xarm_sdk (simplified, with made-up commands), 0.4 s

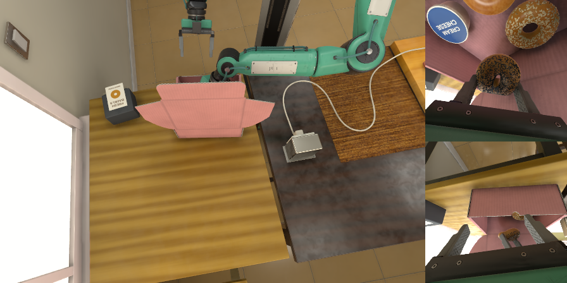R 447 -200 1030, 65 21 -73, -43 89 -13, 103. L 655 -75 1011, 52 -25 -82, 43 90 0, 66. Base. Camera 972 141 1782, -27 -17 -95, -40 91 -5
right.set_servo_cartesian([446.8, -200.4, 1029.9, -170.0, 41.9, -147.4])
right.set_gripper_position(796)
left.set_servo_cartesian([654.9, -75.0, 1010.9, 179.8, 35.2, 154.3])
left.set_gripper_position(510)
base.move(0.0, 0.0, 0.0)

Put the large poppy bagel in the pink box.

right.set_servo_cartesian([446.9, -200.3, 1029.9, -170.0, 41.8, -147.4])
left.set_servo_cartesian([656.3, -77.0, 1007.8, 179.8, 35.3, 154.2])
left.set_gripper_position(509)
base.move(0.0, 0.2, 0.0)
